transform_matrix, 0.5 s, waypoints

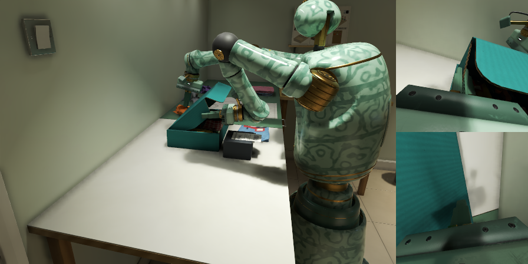R 665 18 926, 22 1 -98, 95 22 22, 0. L 507 157 932, 96 23 -13, 24 -97 4, 2. Base. Camera 91 1106 1266, 40 -84 -37, -91 -42 0
right matrix: -0.212 0.952 0.220 0.665 0.977 0.215 0.009 0.018 -0.039 0.217 -0.975 0.926; gripper: 0.000
left matrix: 0.118 0.241 0.963 0.507 0.073 -0.969 0.234 0.157 0.990 0.043 -0.132 0.932; gripper: 0.002
base: 0.000 0.000 0.000

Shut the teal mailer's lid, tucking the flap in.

right matrix: -0.211 0.952 0.221 0.660 0.977 0.214 0.010 0.017 -0.038 0.218 -0.975 0.922
left matrix: 0.119 0.242 0.963 0.507 0.073 -0.969 0.235 0.157 0.990 0.042 -0.133 0.932; gripper: 0.000
